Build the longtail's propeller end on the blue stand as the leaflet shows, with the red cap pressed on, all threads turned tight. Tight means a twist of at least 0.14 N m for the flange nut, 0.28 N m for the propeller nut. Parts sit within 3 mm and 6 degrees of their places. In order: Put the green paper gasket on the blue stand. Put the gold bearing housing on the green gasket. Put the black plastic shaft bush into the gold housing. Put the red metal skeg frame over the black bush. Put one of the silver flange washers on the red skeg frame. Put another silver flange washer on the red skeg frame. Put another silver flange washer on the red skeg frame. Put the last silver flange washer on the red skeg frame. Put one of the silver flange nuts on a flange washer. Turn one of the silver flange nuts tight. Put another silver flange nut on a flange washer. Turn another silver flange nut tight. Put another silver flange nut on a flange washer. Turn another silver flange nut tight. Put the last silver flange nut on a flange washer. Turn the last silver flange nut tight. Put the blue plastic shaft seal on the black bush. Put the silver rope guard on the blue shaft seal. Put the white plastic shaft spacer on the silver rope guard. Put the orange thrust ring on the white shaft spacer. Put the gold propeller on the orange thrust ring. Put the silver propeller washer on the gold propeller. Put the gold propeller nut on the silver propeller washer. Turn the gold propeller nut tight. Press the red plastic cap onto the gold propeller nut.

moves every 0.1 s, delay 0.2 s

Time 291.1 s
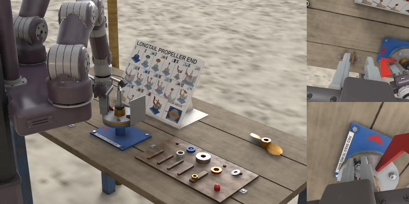C525 R454711681500600500542500591012e449597640 L442659741500600500571500430030e418554696

R500499500501509500510
R499499499501477500500
R498499497500453500500
R498499495500442499500
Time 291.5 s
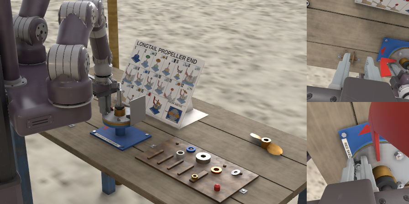C525 R454711682500600500566500575022e449597639 L442659741500600500571500430030e418554696

R499499495500439499500
R499499495500439499500
R500499496500440500500
R501499496500440500500
